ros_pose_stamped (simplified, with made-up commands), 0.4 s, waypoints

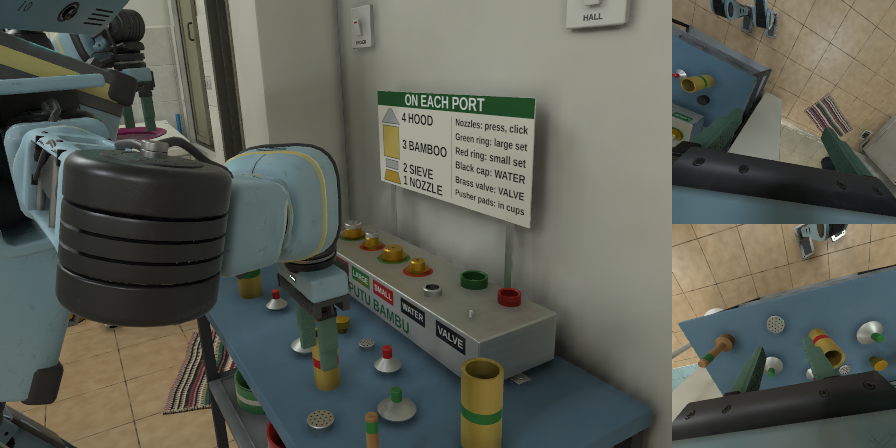R 273 -413 104, 0 0 -100, 25 97 0, 53. L 362 300 347, 0 0 -100, 0 100 0, 110. Base. Camera -89 -898 463, 61 73 -30, 75 -66 -7
right_pose: {position: {x: 0.2726, y: -0.4132, z: 0.1036}, orientation: {x: 0.124, y: 0.992, z: -0.001, w: 0.002}}
right_gripper: {position: 0.0525}
left_pose: {position: {x: 0.3617, y: 0.2999, z: 0.3468}, orientation: {x: -0.001, y: 1.000, z: 0.002, w: 0.002}}
left_gripper: {position: 0.1100}
base: {forward: 0.0000, left: 0.0000, turn_left: 0.000}

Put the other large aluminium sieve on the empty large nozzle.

right_pose: {position: {x: 0.2568, y: -0.4248, z: 0.0425}, orientation: {x: 0.123, y: 0.992, z: -0.003, w: 0.000}}
left_pose: {position: {x: 0.3624, y: 0.2999, z: 0.3464}, orientation: {x: -0.001, y: 1.000, z: 0.003, w: 0.002}}
base: {forward: -0.0001, left: -0.0001, turn_left: 0.000}
